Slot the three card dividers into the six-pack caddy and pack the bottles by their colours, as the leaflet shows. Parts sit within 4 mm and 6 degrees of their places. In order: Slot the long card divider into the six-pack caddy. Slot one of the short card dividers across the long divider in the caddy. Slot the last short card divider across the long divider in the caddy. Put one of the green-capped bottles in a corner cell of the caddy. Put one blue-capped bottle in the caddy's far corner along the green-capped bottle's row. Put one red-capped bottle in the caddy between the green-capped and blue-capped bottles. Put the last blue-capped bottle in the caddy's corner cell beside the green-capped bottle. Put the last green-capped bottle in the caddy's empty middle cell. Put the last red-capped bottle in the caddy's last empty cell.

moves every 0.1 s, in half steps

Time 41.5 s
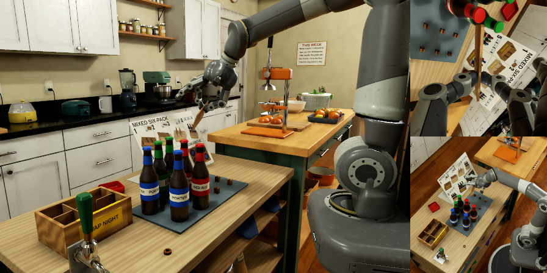C513 R497528507456583536414450511000t500489675i530595676m500510677r470595676e596456414

R413474449510468500500
R410486446507466498500
R409496445505466496500
R409500445505466496500
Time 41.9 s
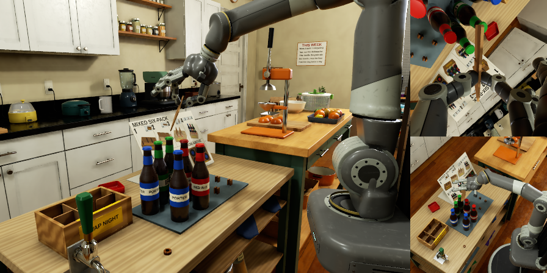C513 R477524495450582528414451486000t500489675i530595676m500510677r470595676e589456415

R409500445506464495500
R410500446508466496500
R409500445507466498500
R410500446507466498500
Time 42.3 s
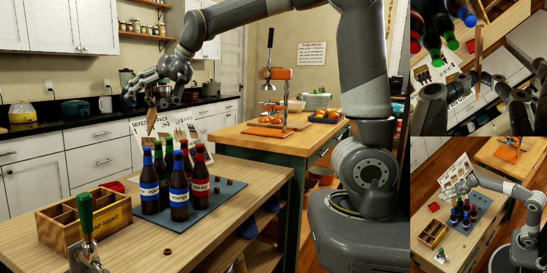C513 R459524484447582520418456464000t500489675i530595676m500510677r470595676e577457418

R410504446506466495500
R412508447505468491500
R418518452502470484500
R423532456500472480500
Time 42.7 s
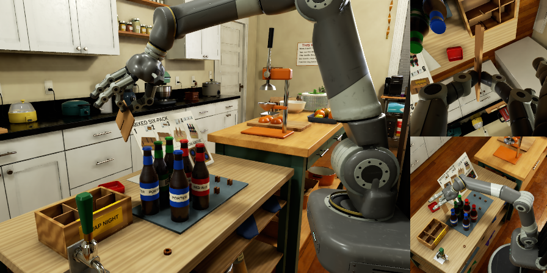C513 R439526472449585510427463443000t500489675i530595676m500510677r470595676e560461421

R431546462497476478500
R436556466495478474500
R444568472495478474500
R449580474494480472500
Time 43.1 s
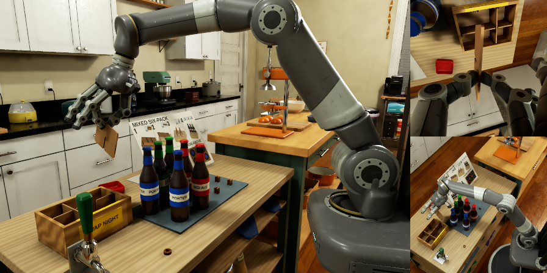C513 R423539462468595499434477428000t500489675i530595676m500510677r470595676e537474425

R457590477494482472500
R459596478494482472500
R460596480494484478500
R466592482495486484500
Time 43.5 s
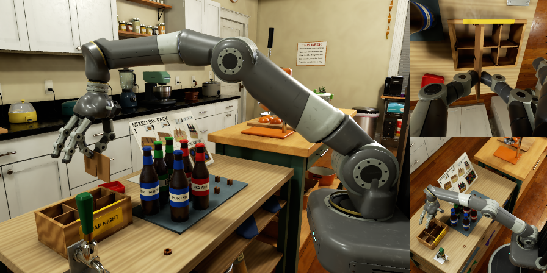C513 R414560457489599492441487421000t500489675i530595676m500510677r470595676e515495431

R481572488497492490500
R491550495500496497500
R497524498
hold
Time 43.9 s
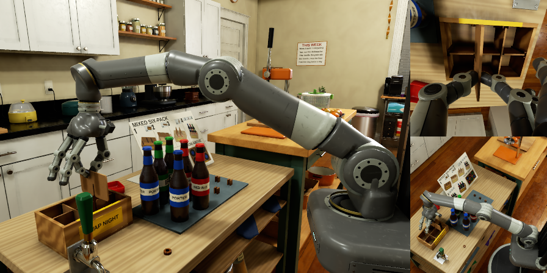C513 R412571456494599490444489418000t500489675i530595676m500510677r470595676e510504432

hold
hold
hold
R500504500
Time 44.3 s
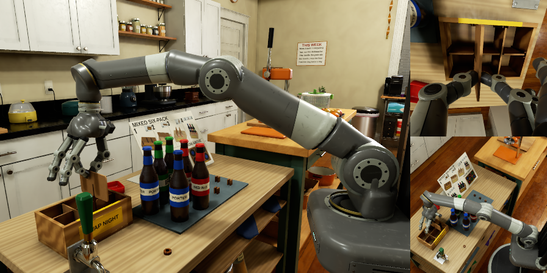C513 R412572456494599490444488418000t500489675i530595676m500510677r470595676e510503432

R502508501499500502500
R502510501
R503510500
R501514498
